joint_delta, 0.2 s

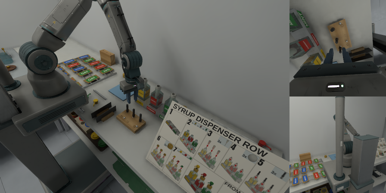R joints 2 45 -59 127 60 44 2, 320 -300 148, 1 0 -100, -97 25 -1, 29. Torso joints 603. Base. Camera -74 -706 648, 59 49 -64, 67 -74 6

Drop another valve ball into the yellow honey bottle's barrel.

R545497541553552447394500 B500500500
